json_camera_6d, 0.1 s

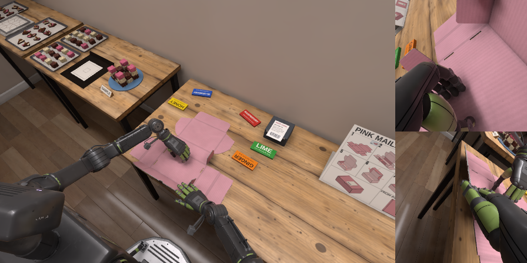R -25 335 1012, -7 52 85, -65 -67 36, 28, tips 56 104 74, 26 140 101, 4 154 101, -15 149 93, -40 120 89. L -99 138 1190, 9 59 80, -85 -37 37, 43, tips 15 -19 123, 21 -77 125, 4 -77 125, -12 -79 122, -28 -81 109. Base. Camera 1842, -8 -60 -80
{"right": {"position": [-0.025, 0.335, 1.012], "rotation": [-0.758, 0.526, -0.385, -0.649, -0.670, 0.362], "gripper": 0.028, "thumb": [0.056, 0.104, 0.074], "index": [0.026, 0.140, 0.101], "middle": [0.004, 0.154, 0.101], "ring": [-0.015, 0.149, 0.093], "little": [-0.040, 0.120, 0.089]}, "left": {"position": [-0.099, 0.138, 1.190], "rotation": [-0.515, 0.715, -0.473, -0.853, -0.372, 0.367], "gripper": 0.043, "thumb": [0.015, -0.019, 0.123], "index": [0.021, -0.077, 0.125], "middle": [0.004, -0.077, 0.125], "ring": [-0.012, -0.079, 0.122], "little": [-0.028, -0.081, 0.109]}, "base": [0.000, 0.000, 0.000]}

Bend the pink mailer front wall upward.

{"right": {"position": [-0.041, 0.355, 0.999], "rotation": [-0.777, 0.506, -0.375, -0.629, -0.658, 0.415], "gripper": 0.028, "thumb": [0.056, 0.104, 0.074], "index": [0.026, 0.143, 0.097], "middle": [0.004, 0.154, 0.101], "ring": [-0.021, 0.145, 0.096], "little": [-0.040, 0.125, 0.081]}, "left": {"position": [-0.104, 0.149, 1.205], "rotation": [-0.515, 0.710, -0.481, -0.855, -0.389, 0.342], "gripper": 0.046, "thumb": [0.015, -0.017, 0.124], "index": [0.021, -0.077, 0.126], "middle": [0.004, -0.077, 0.125], "ring": [-0.012, -0.079, 0.122], "little": [-0.028, -0.081, 0.109]}, "base": [0.000, 0.000, 0.000]}
